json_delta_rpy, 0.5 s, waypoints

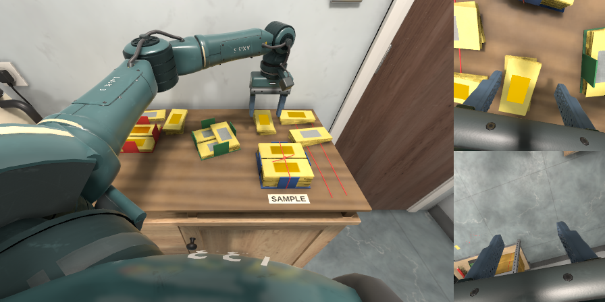R 252 -399 1039, 1 0 -100, 87 50 1, 76. L 586 241 942, -1 0 -100, -58 82 1, 76. Base. Head 35 45. Camera 96 46 1281, 58 41 -71, 57 -82 0

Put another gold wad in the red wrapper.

{"right": {"position": {"x": -0.1, "y": 0.2, "z": 0.2}}, "left": {"position": {"x": 11.9, "y": -3.5, "z": -4.0}, "rotation": {"roll": 0.3, "pitch": -0.5, "yaw": -1.5}}, "base": {"forward": -0.1, "left": 0.0, "turn_left": 0.0}}
